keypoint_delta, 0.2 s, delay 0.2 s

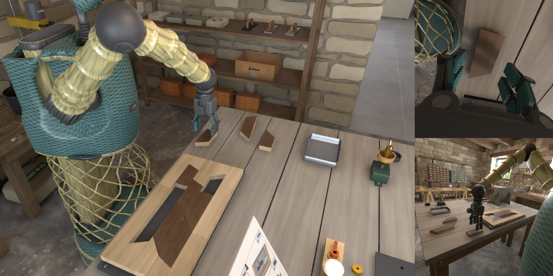R -17 732 1094, 0 100 -1, 90 0 -45, 71. Camera 800, -1 58 81, 100 1 0

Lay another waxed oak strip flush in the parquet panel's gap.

R500507500501500502501499501
